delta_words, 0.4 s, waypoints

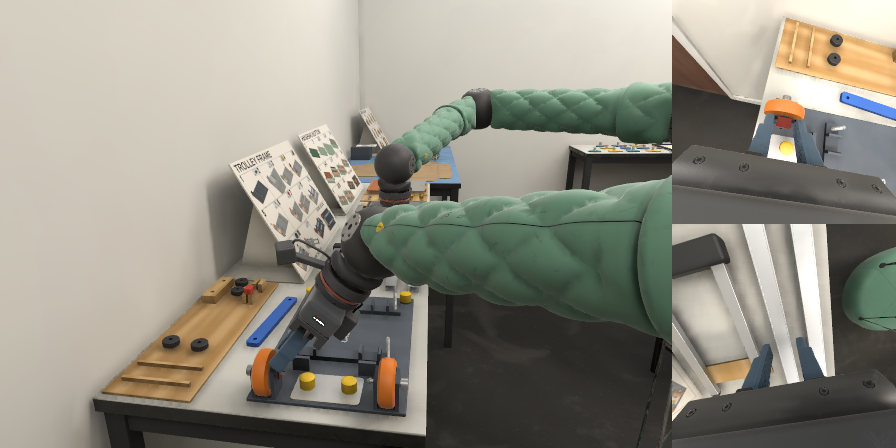R 120 375 986, 0 100 0, 98 0 -19, 34. L -82 348 553, -60 79 12, 19 0 98, 29. Base. Camera 1218, -1 29 96, 100 3 0

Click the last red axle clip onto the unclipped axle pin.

R right 0 L left 2 up 25 away 24 B500500500
